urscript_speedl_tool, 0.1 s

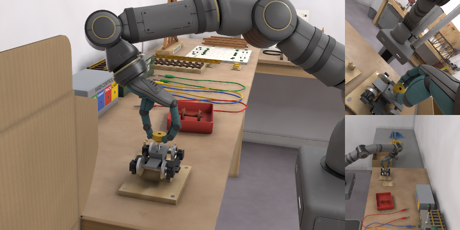R -12 300 727, 0 100 0, 97 0 -26, 19, tips 12 24 104, 18 56 106, 3 54 105. Base. Camera 404, 2 34 94, 100 -5 0

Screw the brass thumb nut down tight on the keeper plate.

speedl(in_tool([-0.001, 0.000, 0.008, 0.00, 0.00, 0.00]), a=5)
rq_move(242)
set_thumb([0.000, 0.000, 0.000])
set_index([0.000, 0.000, 0.000])
set_middle([0.000, 0.000, 0.000])
set_base([0.000, 0.000, 0.00])
